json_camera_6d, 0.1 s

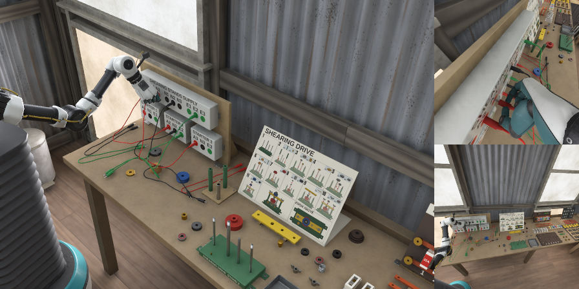R -290 -206 2050, 6 40 92, 73 60 -31, 2, tips 19 34 106, 19 57 108, 7 45 62, -10 43 56, -22 42 51. Base. Camera 1271, 0 -81 -59
{"arm": {"position": [-0.290, -0.206, 2.050], "rotation": [0.678, -0.690, 0.254, 0.733, 0.604, -0.313], "gripper": 0.002, "thumb": [0.019, 0.034, 0.106], "index": [0.019, 0.057, 0.108], "middle": [0.007, 0.045, 0.062], "ring": [-0.010, 0.043, 0.056], "little": [-0.022, 0.042, 0.051]}, "base": [0.000, 0.000, 0.000]}

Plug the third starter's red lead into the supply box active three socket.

{"arm": {"position": [-0.289, -0.206, 2.050], "rotation": [0.678, -0.690, 0.255, 0.733, 0.604, -0.313], "gripper": 0.000, "thumb": [0.020, 0.040, 0.103], "index": [0.020, 0.051, 0.105], "middle": [0.007, 0.045, 0.063], "ring": [-0.010, 0.043, 0.056], "little": [-0.021, 0.041, 0.051]}, "base": [0.000, 0.000, 0.001]}
